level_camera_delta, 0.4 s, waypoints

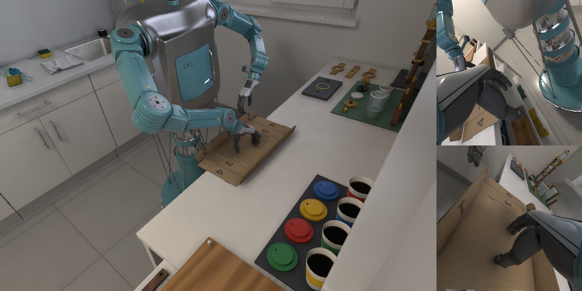R 63 727 881, 1 100 0, 86 -1 51, 67, tips 15 7 125, 21 89 125, 4 88 125. L 84 704 1156, 0 100 0, 57 0 82, 60, tips 15 -9 125, 21 -84 125, 4 -85 125. Base. Camera 743, -5 63 78, 100 7 0

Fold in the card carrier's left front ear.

R495513498500501501509t501493500i500500500m499506500 L501501498500500500501t500500500i501500500m500500500 B500500500
